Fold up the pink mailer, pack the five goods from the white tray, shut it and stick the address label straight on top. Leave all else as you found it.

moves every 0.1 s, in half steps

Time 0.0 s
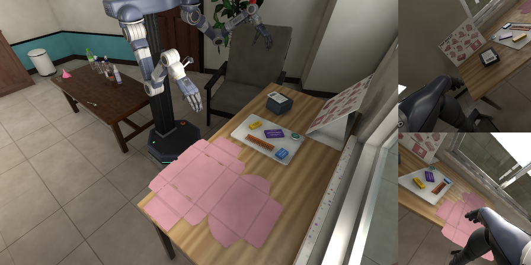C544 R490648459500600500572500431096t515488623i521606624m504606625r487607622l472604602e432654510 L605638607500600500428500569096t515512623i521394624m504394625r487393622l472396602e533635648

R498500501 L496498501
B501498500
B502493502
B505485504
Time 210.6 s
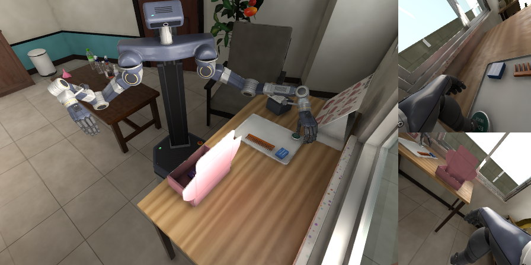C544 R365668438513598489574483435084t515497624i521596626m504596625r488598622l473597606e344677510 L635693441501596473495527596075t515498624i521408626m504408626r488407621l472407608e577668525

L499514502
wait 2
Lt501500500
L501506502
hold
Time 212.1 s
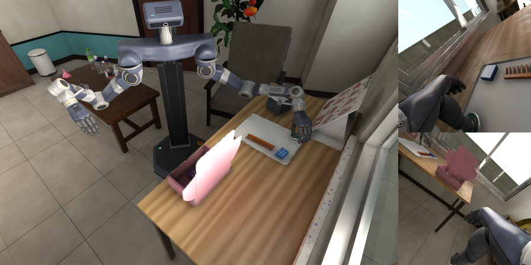C544 R364668438513598489574483435084t515497624i521596626m504596625r488598622l473597606e344677510 L628694442502596473495527596075t515498625i521408626m504408626r488407621l472407608e574674530

L479498508t502502499
L490482509502500501500
L496468516511500501500t500500499
L495466526521500501500t499499500
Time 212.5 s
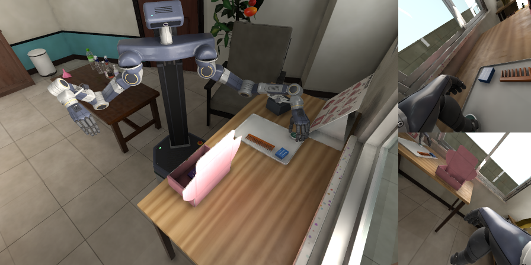C544 R365668437513599489574483435084t515497624i521596626m504596625r488598622l473597606e344677509 L626691444501597476495524597076t517499624i521408626m504408626r488407621l472407608e574673532

L493474537530500503500
L494476541533500502500
L496480532527500501500t499500500
L498490515t499500500
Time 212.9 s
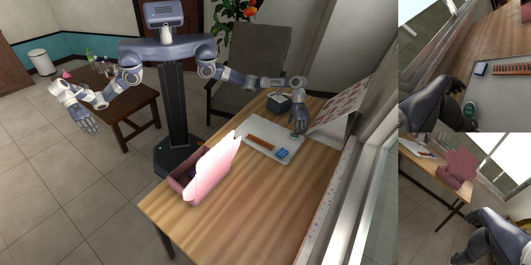C544 R365668438513598489574483435084t515497624i521596626m504596625r488598622l473597606e344677510 L625686452501600496495504600075t516498624i521408626m504408626r488407621l472407608e578664532

L499498504504500501500
hold
hold
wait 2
L496498501
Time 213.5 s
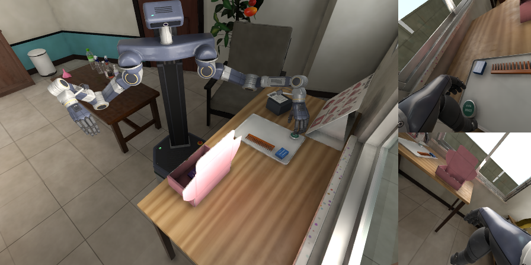C544 R365668438513598489574483435084t515497624i521596626m504596625r488598622l473597606e344677510 L624685453500600500495500600075t515498624i521408626m504408626r488407621l472407608e579663532

hold
hold
hold
L530498494
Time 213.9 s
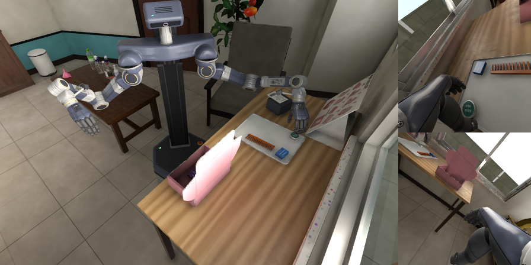C544 R365668438513598489574483435084t515497624i521596626m504596625r488598622l473597606e344677510 L625686453500600500495500600075t515498624i521408626m504408626r488407621l472407608e579664532

L553498490
L537498492
L512500499
hold
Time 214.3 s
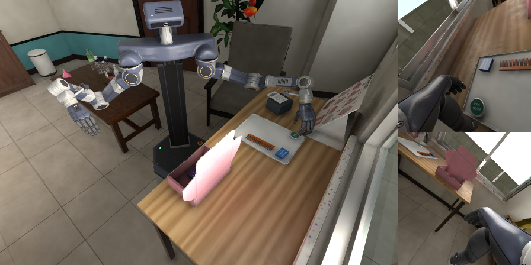C544 R365668437513598489574483435084t515497624i521596626m504596625r488598622l473597606e344677510 L632686451500600500495500600075t515498624i521408626m504408626r488407621l472407608e581659527

hold
L499522502t500495500i500504500m500504500r500505500l500504501e497508505
L501546502t500494500m500505500r500506500l500505501e493518506
L501548502t500494500i500504500m500505500r500506500l500506501e492522502
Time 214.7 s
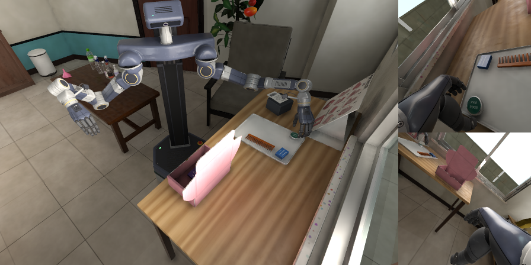C544 R365668438513598489574483435084t515497624i521596626m504596625r488598622l473597606e344677510 L632692452500600500495500600067t515494624i521412626m504412626r488412621l473414610e580661528

L498542501t500495500i500504500m500505500r500506500l499501499e492520500
L498538501t500495500i500504500m500505500r500505500l499499499
L499534502t500495500i500505500m500505500r499505500l499497498
L501520502t500495500i500505500m500505500r499505500l499497498
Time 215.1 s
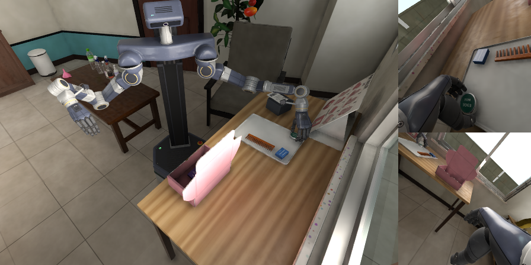C544 R365668438513598489574483435084t515497624i521596626m504596625r488598622l473597606e344677510 L632700452500600500495500600056t515488624i521417626m504418626r487419621l473418611e578665528

Lt500496500i500505500m500505500r500505500l499496498
Lt500496500i500505500m500505500r500505500l499492498
Lt500496500i500505500m500506500r500505500
Lt500496500i500505500m500506500r500504500
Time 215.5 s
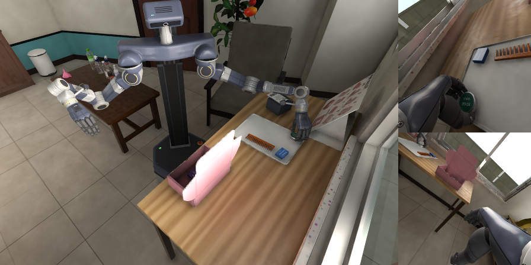C544 R365668438513598489574483435084t515497624i521596626m504596625r488598622l473597606e344677510 L632700452500600500495500600046t515484624i521423626m504424626r487425621l472411609e578665528

Lt500501500i500502500m500506500r500504500
Lt500497500i500502500m500501500r500504500
Lt500489499i500505499m500501499
Lt501481497i499508498m500503498
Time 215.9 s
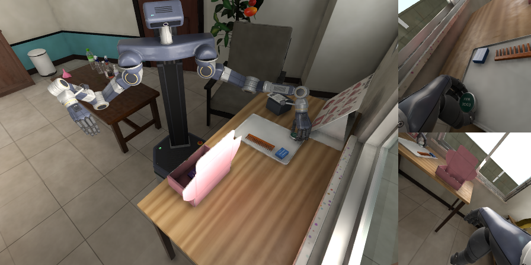C544 R365668438513598489574483435084t515497624i521596626m504596625r488598622l473597606e344677510 L632700452500600500495500600044t515483624i521424625m504426626r487429621l472410609e578665528

Lt501480496i499509498m500505498
Li499511498m501507498r500502500
Li500512498
L498492501t501483497
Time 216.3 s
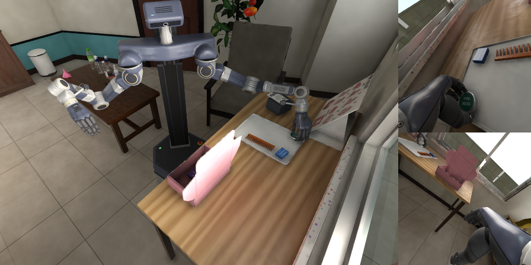C544 R365668438513598489574483435084t515497624i521596626m504596625r488598622l473597606e344677510 L632700452500600500495500600042t515481624i521423625m504425625r487431621l472410609e578665528

L498462501
L496428501
L481420499
L464432495500498500500e506484515
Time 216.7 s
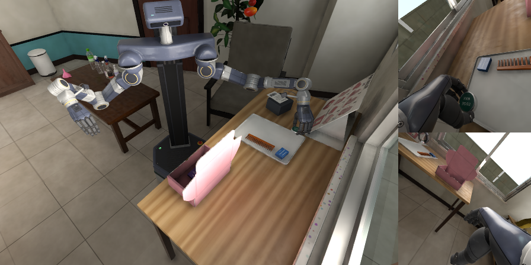C544 R365668438513598489574483435084t515497624i521596626m504596625r488598622l473597606e344677510 L629686451500600500494500600042t515482624i522424625m504426625r487431621l472410609e580661528

L433454489500496500500
L402472482500494500500
L387484480501494502500
L383486479499494502500e485530514
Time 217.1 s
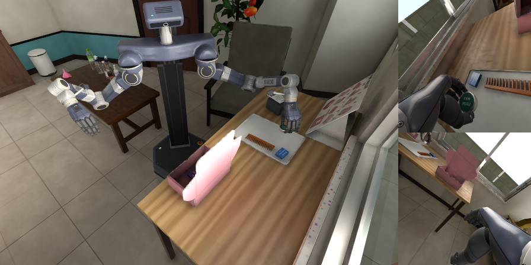C544 R365668438513598489574483435084t515497624i521596626m504596625r488598622l473597606e344677510 L608681447500600500490500599042t515482624i522424625m504426625r487431621l472410609e578666532

L378486478500492500500e487522507
L378486478500492500500e491518496
L380486478501494502500e494514485
L380488478501494502500e497508474
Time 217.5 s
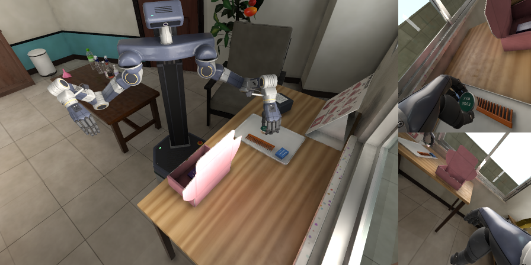C544 R364668438513598489574483435084t515497624i521596626m504596625r488598622l473597606e344677510 L581678442501600500484500599042t515482624i522424625m504426625r487431621l472410609e576670532

L380488478501494502500e501500465
L380488478501494502500e503496456
L380486478500492500500e503490441
L380486478500492500500e502486429
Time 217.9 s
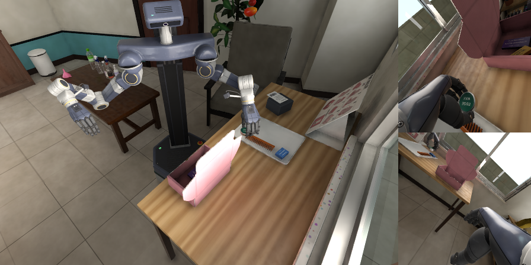C544 R364668438513598489574483435084t515497624i521596626m504596625r488598622l473597606e344677510 L554675437501600500478500598042t515482624i522424625m504426625r487431621l472410609e576669522

L380486478499494502500e497480418
L382488477501494502500e490476407
L392490466501492502500e479472398
L403492453501492502500e468470395
